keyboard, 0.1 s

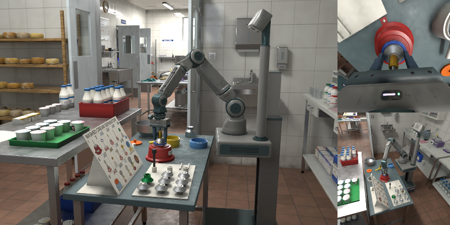R -50 493 1842, 1 100 0, -87 1 49, 57. Base. Camera 609, 0 18 98, 100 0 0

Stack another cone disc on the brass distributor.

> z17
